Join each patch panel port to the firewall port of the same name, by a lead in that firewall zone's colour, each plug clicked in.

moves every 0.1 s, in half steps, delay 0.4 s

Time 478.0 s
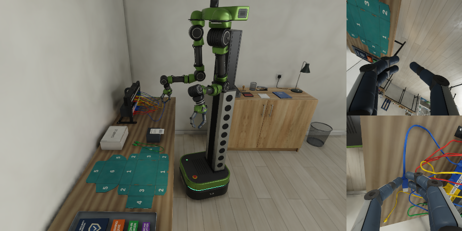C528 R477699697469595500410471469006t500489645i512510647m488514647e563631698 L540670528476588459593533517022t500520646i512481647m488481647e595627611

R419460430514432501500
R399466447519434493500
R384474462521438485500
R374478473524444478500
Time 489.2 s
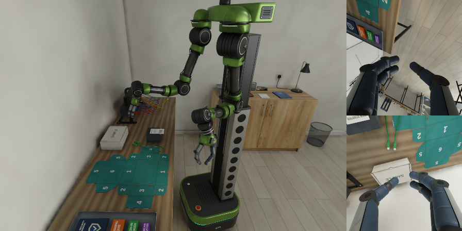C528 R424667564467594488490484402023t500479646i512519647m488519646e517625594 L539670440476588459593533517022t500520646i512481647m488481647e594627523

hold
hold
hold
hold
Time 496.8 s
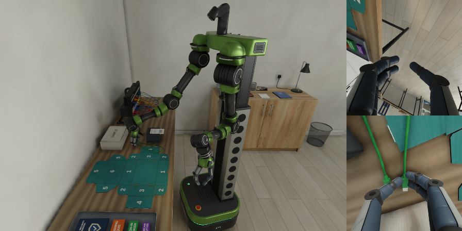C528 R425733564492600499467497406006t500489645i512511646m488514647e497649584 L539707440476588459593533517022t500520646i512481647m488481647e594665523

R506440498517486515500
R506430496523482520500
R508418497526482524500
R510406495532480528500
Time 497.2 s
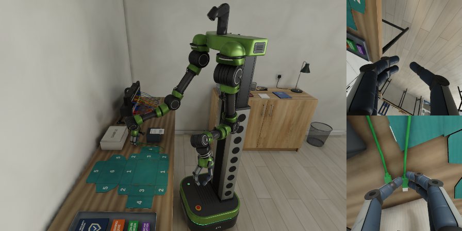C528 R424730564489599502469498405006t500489645i512511646m488514647e499651585 L539707440476588459593533517022t500520646i512481647m488481647e594665523

R512396495536478533500
R517384493540476537500
R517374493543476539500
R519366491545478541500
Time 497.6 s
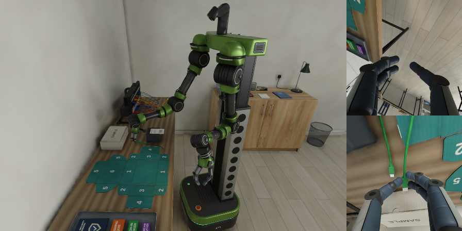C528 R425719564479597511478506403006t500489645i512511646m488514647e506655584 L539707440476588459593533517022t500520646i512481647m488481647e594665523

R521364491545480541500
R521362491543482539500
R521360491540486535500
R521356491534490528500
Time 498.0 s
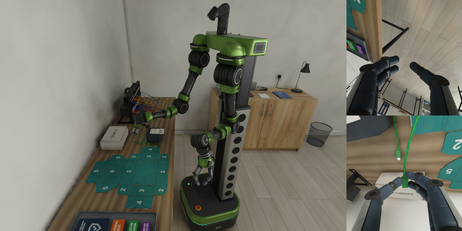C528 R426702563459587526488523403006t500489645i512511646m488514647e515659584 L539707440476588459593533517022t500520646i512481647m488481647e594665523

R521354491529494522500
R521352491523496516500
R521352491519498509500
R521350491516500503500
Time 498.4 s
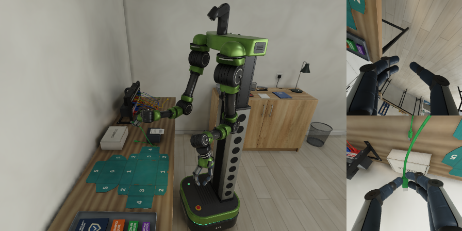C528 R429679562439569539490543410006t500489645i512511646m488514647e522661584 L539707440476588459593533517022t500520646i512481647m488481647e594665523

R521348491510502499500
R520348493507504492500
R520348493503504488500
R522348496499506482500
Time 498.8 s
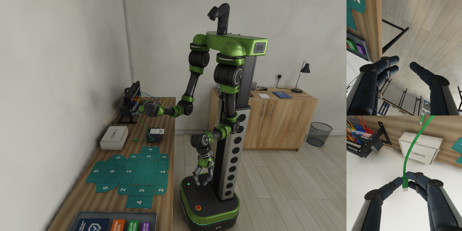C528 R432656560431556546489554417006t500489645i512511647m488514647e522661581 L539707440476588459593533517022t500520646i512481647m488481647e594665523

R524350498497508480500
R530354504497508480500
R535360512497508480500
R543370521497510480500
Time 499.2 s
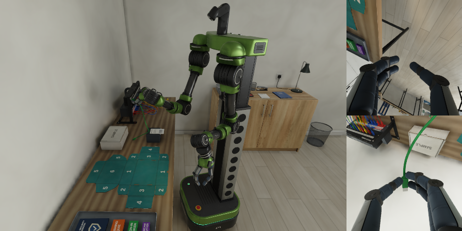C528 R434632559434556549489558419006t500489645i512511647m488514647e517656573 L539707440476588459593533517022t500520646i512481647m488481647e594665523

R550380531497512480500
R555392544495514482500
R556402556493516483500
R559414570491520487500
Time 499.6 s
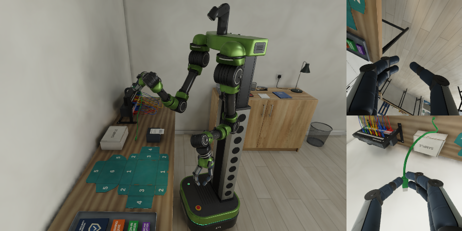C528 R439609558443564551493558419006t500489645i512511647m488514647e508645562 L539707440476588459593533517022t500520646i512481647m488481647e594665523

R561426580489522491500
R562440594488526495500
R563452607486528501500
R562466618484532505500
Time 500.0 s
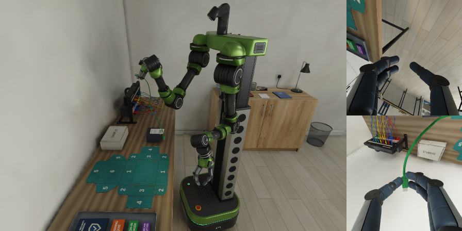C528 R447591564453571553493557418006t500489645i512511647m488514647e501634554 L539707440476588459593533517022t500520646i512481647m488481647e594665523

R561476628483536509500
R557486636485536511500
R551492640487536513500
R542496643491532513500
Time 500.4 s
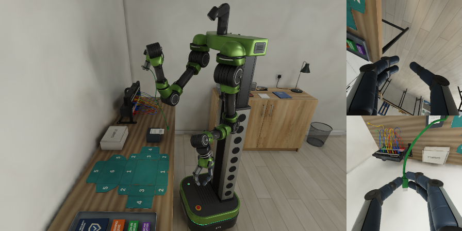C528 R456580577463576553484551416006t500489645i512511647m488514647e494628554 L539707440476588459593533517022t500520646i512481647m488481647e594665523

R536500643497528514500
R527502638501520512500
R517502631505512510500
R506498623509504509500
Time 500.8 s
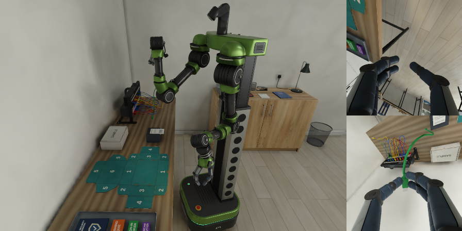C528 R465577598468579553466542416006t500489645i512511647m488514647e486626561 L539707440476588459593533517022t500520646i512481647m488481647e594665523

R494496614514496507500
R481492607516486505500
R471490604518478505500
R459488599522468503500
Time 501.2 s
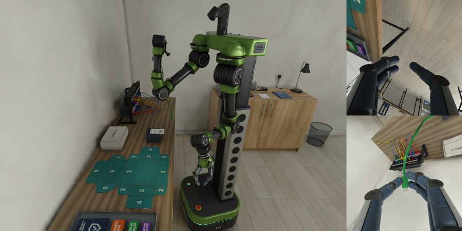C528 R470578620470578555453538421006t500489645i512511647m488514647e478627575 L539707440476588459593533517022t500520646i512481647m488481647e594665523

R451488597524462502500
R439488594526456502500
R430488593526452504500
R423488597526450506500
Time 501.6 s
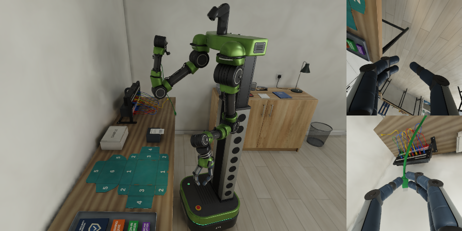C528 R467577638464572559455542421006t500489645i512511647m488514647e474629590 L539707440476588459593533517022t500520646i512481647m488481647e594665523

R423490601521450509500
R437492606515452513500
R456496609509454515500
R485504607503456514500
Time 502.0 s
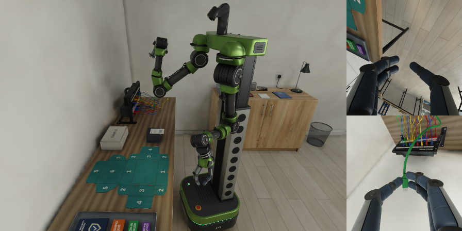C528 R458575653451564559473552419006t500489645i512511647m488514647e475633606 L539707441476588459593533517022t500520646i512481647m488481647e594665523

R509512603497458512500
R534522593491462509500
R552530584486466503500
R571538571482470499500
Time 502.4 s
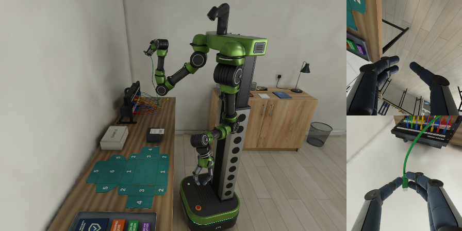C528 R446573670434556550491559420006t500489645i512511647m488514647e481638628 L539707441476588459593533517022t500520646i512481647m488481647e594665523

R584542564476474492500
R584538564473476488500
R577534571469478482500
R569530581468478476500
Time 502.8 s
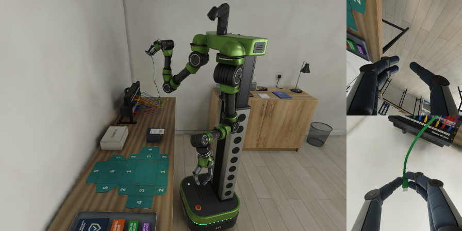C528 R448576686422554533505557418006t500489645i512511647m488514647e496642650 L539707441476588459593533517022t500520646i512481647m488481647e594665523

R560530586468480470500
R552530590468482468500
R542530593472482466500
R530528596476484468500
